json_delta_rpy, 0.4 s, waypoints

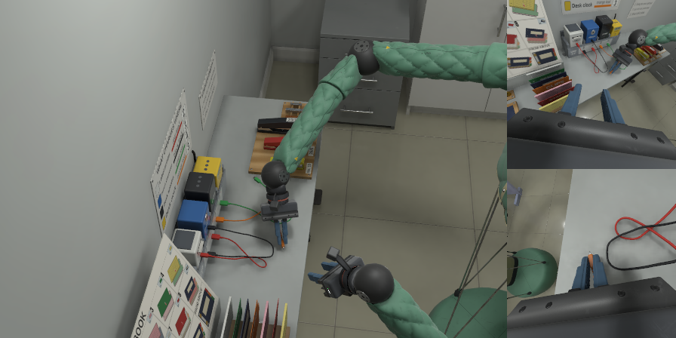R 795 87 34, -15 56 -82, 97 24 -2, 8. L 674 390 312, 58 -53 -62, -67 -74 0, 36. Base. Camera 676 1387 1724, 11 -68 -72, -99 -12 -3

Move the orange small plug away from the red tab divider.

{"right": {"position": {"x": -5.1, "y": 8.4, "z": 0.5}, "rotation": {"roll": -0.2, "pitch": 4.8, "yaw": -4.2}, "grip": 0.00}, "left": {"position": {"x": 0.4, "y": 0.1, "z": -0.2}}}
